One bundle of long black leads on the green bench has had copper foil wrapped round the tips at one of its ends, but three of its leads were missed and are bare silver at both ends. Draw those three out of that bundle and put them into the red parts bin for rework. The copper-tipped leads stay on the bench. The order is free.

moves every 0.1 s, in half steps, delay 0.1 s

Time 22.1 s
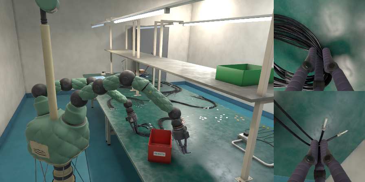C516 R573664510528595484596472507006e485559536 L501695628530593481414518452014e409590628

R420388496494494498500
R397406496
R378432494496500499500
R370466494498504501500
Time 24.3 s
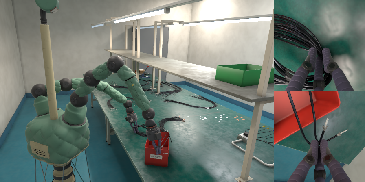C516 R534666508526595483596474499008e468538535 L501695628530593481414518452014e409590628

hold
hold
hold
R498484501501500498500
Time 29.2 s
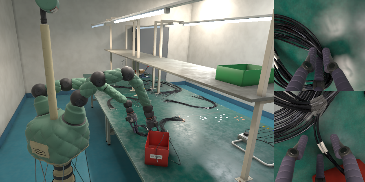C516 R538691604526597502595474519048e482559573 L501695628530593481414518452014e409590628

R504496501500500500460
R502496501
hold
hold
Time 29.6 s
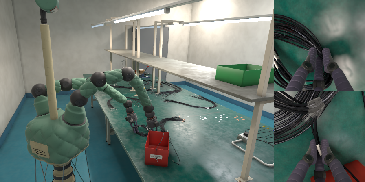C516 R539691604526597502595474519009e483560573 L501695628530593481414518452014e409590628

hold
hold
hold
hold
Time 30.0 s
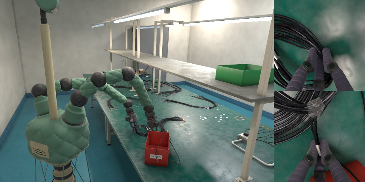C516 R539691604526597502595474519006e483560573 L501695628530593481414518452014e409590628

hold
R501474502
R508450502501498498500
R521426500499496496500
R535414494499492491500
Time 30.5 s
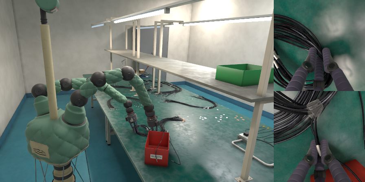C516 R540689604526597502595474519006e482558573 L501695628530593481414518452014e409590628

R558406486496486484500
R580398478494482477500
R597394471492478472500
R605392465491476468500
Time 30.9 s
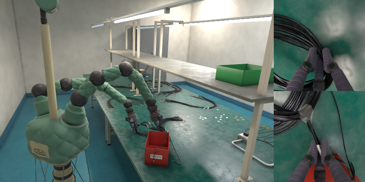C516 R548675603532595503591468525006e479551570 L501695628530593481414518452014e409590628

R610394460489476467500
R613400457489480467500
R620404451489482467500
R624408444489486467500
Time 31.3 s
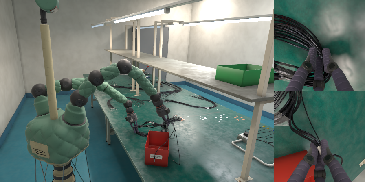C516 R564660598546588503581456539006e478546567 L501695628530594482414518452013e409590628

R630408437489490467500
R627406432490494465500
R609396429489498467500 L488516498
R582384431493502469500
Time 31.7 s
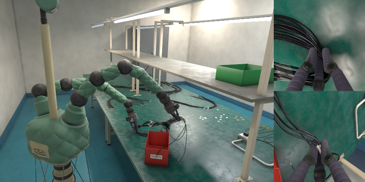C516 R583648589559580502570447548006e479547564 L501694628530594482414518453013e409590627

R540372439496508472500
R500364446501512475500e449440474
R466360454506516481500e433422473 L489516497
R446360458509518484500
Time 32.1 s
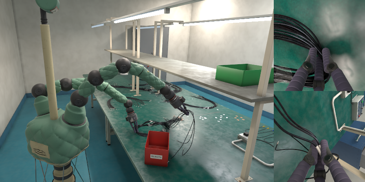C516 R592630579571570498562438548006e475542560 L501694628530593481414518452013e409590628

R434362463508520486500
R429364464510522486500
R429366466510522486500
R429364466510520486500
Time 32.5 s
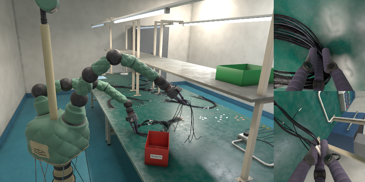C516 R583608573576564494561431539006e461529556 L501694628531593481414518452013e409590628

R428366468510518486500
R428366468508518486500
R430364468509518484500
R432364469509518484500
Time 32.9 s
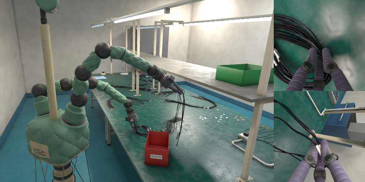C516 R573587568580558489559424529006e445519551 L501694628531593481414518452013e409590628

R434364469510516482500
R434362469508514481500
R436362470508514480500
R437360468508514480500
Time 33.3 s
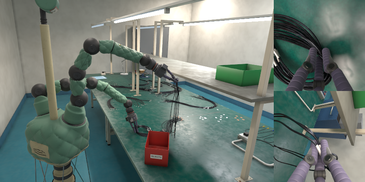C516 R563566563585551485553418520006e430513547 L501694628531593481414518452013e409590628

R438360469507512477500
R438360469507512477500
R440358469507512477500
R440358469507512477500
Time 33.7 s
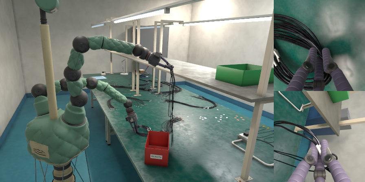C516 R553544558589541480544411513006e416511542 L501694628531593481414518452013e409590628

R440358469507512477500
R438360469507512477500
R440364469507512477500
R444372472506510479500
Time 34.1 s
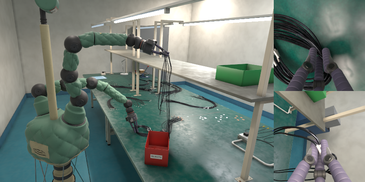C516 R544522553592531476533406507006e407511536 L501694628531593481414518452013e409591628

R453392475505508483500
R463418483504506487500
R476446489
R487472494500504494500
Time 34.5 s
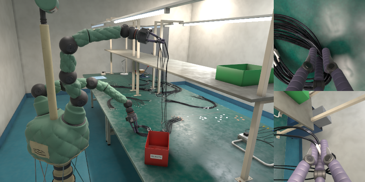C516 R537504549593523472524403503006e403513530 L501694628531593481414519452013e409591628

hold
R496494499
hold
hold
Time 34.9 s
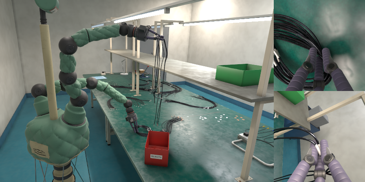C516 R535501549593520471522402502006e403513529 L501694628531593481414518452013e409591628

hold
hold
hold
hold
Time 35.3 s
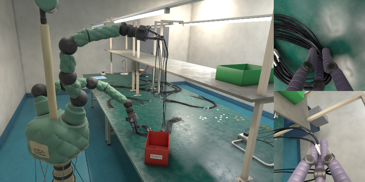C516 R535501549593520471522402502006e403513529 L501694628531593481414518452013e409591628

hold
hold
hold
hold
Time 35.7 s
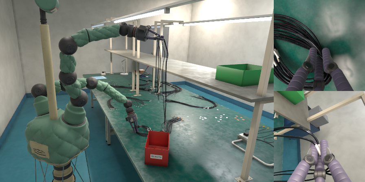C516 R535501549593520471522402502006e403513529 L501694628531593481414518452013e409591628

hold
hold
hold
hold
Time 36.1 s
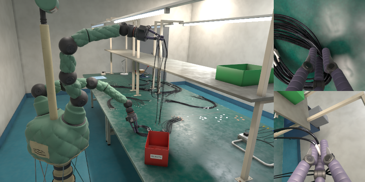C516 R535501549593520471522402502006e403513529 L501694628531593481414518452013e409591628

hold
hold
hold
hold
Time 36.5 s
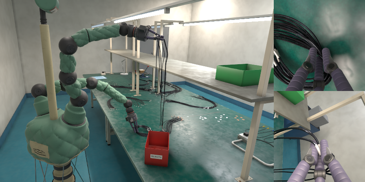C516 R535501549593520471522402502006e403513529 L501694628531593481414518452013e409591628

hold
hold
hold
hold
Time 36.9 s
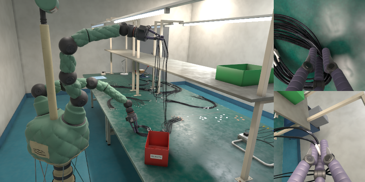C516 R535501549593520471522402502006e403513529 L501694628531593481414518452013e409591628

hold
hold
hold
hold
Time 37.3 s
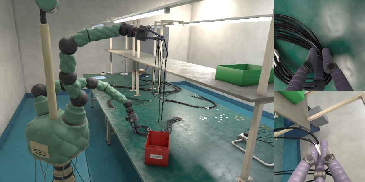C516 R535501549593520471522402502006e403513529 L501694628531593481414518452013e409591628

hold
hold
hold
hold
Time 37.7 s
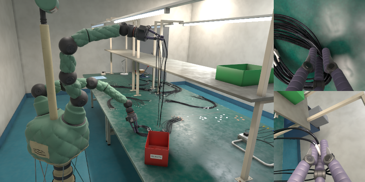C516 R535501549593520471522402502006e403513529 L501694628531593481414518452013e409591628

hold
hold
hold
hold
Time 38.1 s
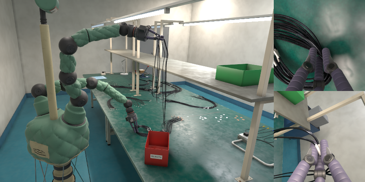C516 R535501549593520471522402502006e403513529 L501694628531593481414518452013e409591628

hold
hold
hold
hold
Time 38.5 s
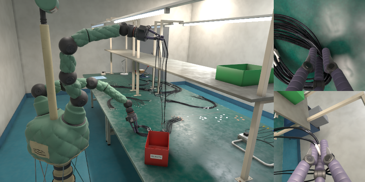C516 R535501549593520471522402502006e403513529 L501694628531593481414518452013e409591628

hold
hold
hold
hold
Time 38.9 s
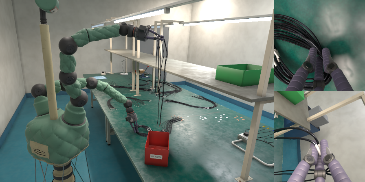C516 R535501549593520471522402502006e403513529 L501694628531593481414518452013e409591628

hold
hold
hold
hold
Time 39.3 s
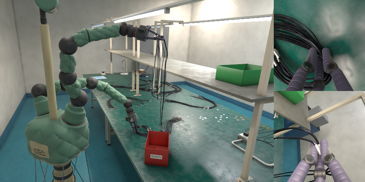C516 R535501549593520471522402502006e403513529 L501694628531593481414518452013e409591628

hold
hold
hold
hold
